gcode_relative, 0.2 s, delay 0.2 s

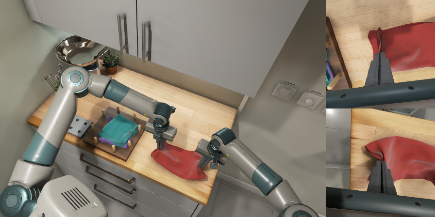R 542 -255 73, 1 14 -99, 0 99 14, 2. L 549 -46 66, 1 -3 -100, -1 -100 3, 2. Base. Camera 17 -230 1092, 57 20 -79, 41 -91 6

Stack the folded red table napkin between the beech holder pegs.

T1 G91 G1 X0.0 Y0.0 Z0.0 A0.0 B0.0 C0.0 S0.0
T2 G91 G1 X-0.1 Y-1.0 Z-11.9 A0.0 B0.2 C-0.1 S3.7
